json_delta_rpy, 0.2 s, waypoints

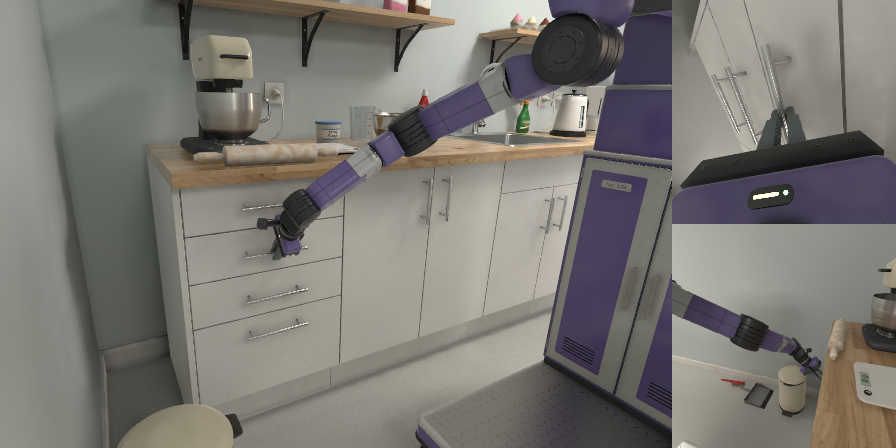R 680 -584 648, 0 -71 -71, 0 -71 71, 12. Camera 1090 494 1107, -47 -83 -30, -87 49 2

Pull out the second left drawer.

{"arm": {"position": {"x": -0.2, "y": 20.3, "z": 1.9}, "rotation": {"roll": -0.1, "pitch": 0.0, "yaw": 0.0}, "grip": 0.00}}
